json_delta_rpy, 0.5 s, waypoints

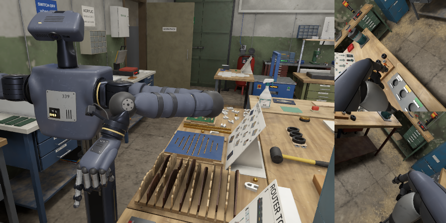R 425 -290 272, 0 0 -100, 96 30 0, 72, tips 15 -12 123, 15 106 124, 6 43 74, -10 40 66, -21 39 60. L 425 289 272, 0 0 -100, -96 30 0, 72, tips 15 12 123, 15 -106 124, 6 -43 74, -10 -40 66, -21 -39 60. Base. Camera 880 556 653, -93 -18 -32, -20 98 2

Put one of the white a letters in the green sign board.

{"right": {"position": {"x": 0.5, "y": 1.9, "z": 0.0}, "rotation": {"roll": -0.1, "pitch": 0.0, "yaw": 0.0}, "thumb": {"thumb_x": -0.2, "thumb_y": 0.3, "thumb_z": 0.1}, "index": {"index_x": 0.3, "index_y": 0.1, "index_z": 0.5}, "middle": {"middle_x": -0.3, "middle_y": 0.2, "middle_z": 0.6}, "ring": {"ring_x": -0.1, "ring_y": 0.0, "ring_z": 0.0}, "little": {"little_x": 0.2, "little_y": 0.0, "little_z": -0.2}}, "left": {"position": {"x": -0.6, "y": 2.2, "z": -0.5}, "rotation": {"roll": -0.1, "pitch": 0.0, "yaw": 0.0}, "thumb": {"thumb_x": 0.0, "thumb_y": -0.3, "thumb_z": 0.1}, "index": {"index_x": 0.3, "index_y": -0.1, "index_z": 0.5}, "middle": {"middle_x": 0.1, "middle_y": 0.1, "middle_z": 0.7}, "ring": {"ring_x": -0.1, "ring_y": -0.1, "ring_z": 0.0}, "little": {"little_x": 0.7, "little_y": 0.2, "little_z": 0.0}}, "base": {"forward": 0.0, "left": 0.0, "turn_left": 11.3}}
